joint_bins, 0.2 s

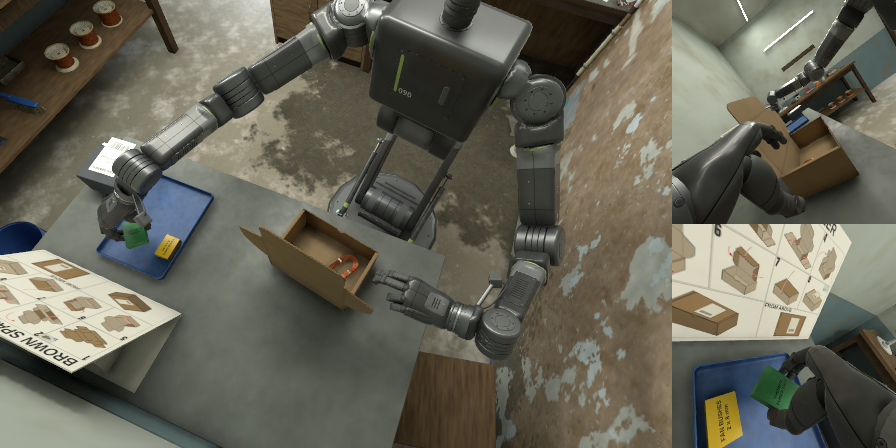R joints 67 33 -38 45 27 -67 38, 683 -458 70, 0 0 -100, 81 -58 0, 45, tips 15 16 124, 24 76 126, 6 76 125, -10 42 56, -22 41 51. L joints 40 36 -17 85 109 -83 -62, 483 167 143, 2 -56 -83, -9 82 -56, 80, tips 15 1 124, 24 -94 125, 6 -94 125, -10 -40 66, -21 -39 59. Torso joints 273. Base. Camera 724 132 900, -37 -19 -91, -53 85 4

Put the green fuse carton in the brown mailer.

128 128 128 129 128 128 129 80 128 128 128 128 128 128 128 128 128 128 128 128 128 128 128 128 128 128 128 128 128 128 212 128 128 128 128 128 128 128 128 128 128 128 128 128 128 128 128 128 128 128
